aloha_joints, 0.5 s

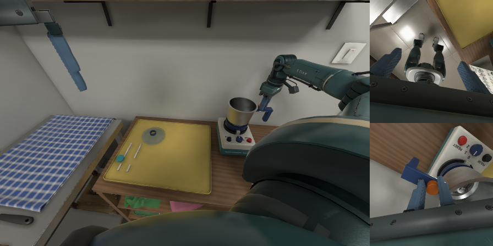R joints 27 90 -31 64 -87 85 -30, 330 -690 1037, 1 1 -100, -6 100 1, 24. L joints 141 19 -100 92 138 -96 71, 351 33 1336, 0 0 -100, 0 -100 0, 110. Torso joints 492. Base. Head -35 42. Camera 98 -48 1427, 61 -43 -67, -57 -82 0
[2.458, 0.326, -1.754, 1.601, 2.408, -1.678, 1.243, 1.00, 0.465, 1.575, -0.549, 1.109, -1.519, 1.491, -0.522, 0.21, 0.492, 0.000, 0.000, 0.000, -0.609, 0.733]

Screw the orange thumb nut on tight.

[2.458, 0.326, -1.754, 1.601, 2.408, -1.678, 1.243, 1.00, 0.485, 1.547, -0.524, 1.079, -1.558, 1.527, -1.189, 0.35, 0.492, 0.000, 0.000, 0.000, -0.609, 0.733]
